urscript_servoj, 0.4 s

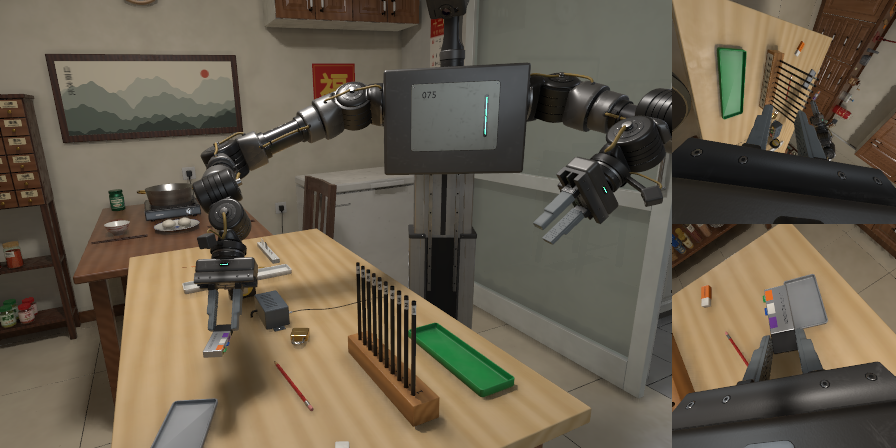R joints 44 63 -54 93 -41 -24 -93, 616 -454 935, 63 10 -77, 16 -99 0, 31. L joints 66 45 -59 116 -60 -6 0, 536 116 1092, 28 -71 -65, 36 -54 76, 30. Torso joints 824. Base. Camera 1284 -133 1309, -95 -15 -26, -14 99 -4
servoj([0.7679, 1.0925, -0.9443, 1.6235, -0.7235, -0.4134, -1.6241]) # right
rq_move(184) # right
servoj([1.1436, 0.7801, -1.0212, 2.0248, -1.0396, -0.1057, 0.0069]) # left
rq_move(185) # left
set_torso([0.824])
set_base([0.000, 0.000, 0.0000])

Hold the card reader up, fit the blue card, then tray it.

servoj([0.7632, 1.0989, -0.9436, 1.6229, -0.7168, -0.4065, -1.6283]) # right
rq_move(255) # right
servoj([1.1443, 0.7743, -1.0228, 2.0214, -1.0400, -0.1091, 0.0074]) # left
set_base([0.010, 0.000, 0.0263])
